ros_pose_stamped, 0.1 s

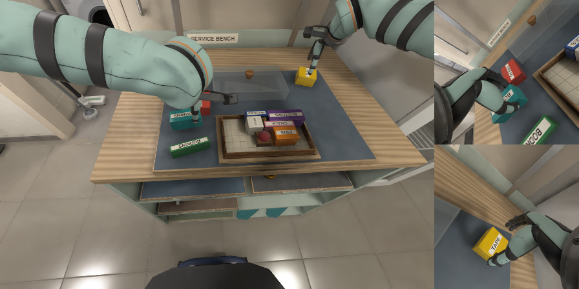R 752 -352 87, 0 0 -100, 93 -36 0, 73, tips 12 -4 104, 18 82 105, 4 82 106. L 542 29 87, 0 0 -100, -100 -10 0, 34, tips 13 -15 104, 17 -62 105, 4 -62 105. Base. Head -3 39. Camera 236 -6 404, 55 -4 -84, -5 -100 2
right_pose: {position: {x: 0.7519, y: -0.3523, z: 0.0868}, orientation: {x: 0.826, y: 0.564, z: -0.002, w: 0.000}}
right_gripper: {position: 0.0733}
right_thumb: {thumb_x: 0.0124, thumb_y: -0.0039, thumb_z: 0.1044}
right_index: {index_x: 0.0178, index_y: 0.0821, index_z: 0.1054}
right_middle: {middle_x: 0.0039, middle_y: 0.0818, middle_z: 0.1055}
left_pose: {position: {x: 0.5423, y: 0.0295, z: 0.0865}, orientation: {x: -0.740, y: 0.672, z: 0.001, w: 0.002}}
left_gripper: {position: 0.0342}
left_thumb: {thumb_x: 0.0129, thumb_y: -0.0153, thumb_z: 0.1044}
left_index: {index_x: 0.0174, index_y: -0.0618, index_z: 0.1051}
left_middle: {middle_x: 0.0038, middle_y: -0.0622, middle_z: 0.1055}
base: {forward: 0.0000, left: 0.0000, turn_left: 0.000}
head: {pan: -0.057, tilt: 0.677}

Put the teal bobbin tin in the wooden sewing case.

right_pose: {position: {x: 0.7519, y: -0.3525, z: 0.0866}, orientation: {x: 0.826, y: 0.564, z: -0.002, w: 0.000}}
right_thumb: {thumb_x: 0.0125, thumb_y: -0.0038, thumb_z: 0.1044}
right_index: {index_x: 0.0178, index_y: 0.0819, index_z: 0.1054}
right_middle: {middle_x: 0.0039, middle_y: 0.0819, middle_z: 0.1055}
left_pose: {position: {x: 0.5351, y: 0.0021, z: 0.0969}, orientation: {x: -0.685, y: 0.728, z: 0.002, w: 0.002}}
left_gripper: {position: 0.0194}
left_thumb: {thumb_x: 0.0139, thumb_y: -0.0310, thumb_z: 0.1015}
left_index: {index_x: 0.0169, index_y: -0.0521, index_z: 0.1032}
left_middle: {middle_x: 0.0041, middle_y: -0.0565, middle_z: 0.1041}
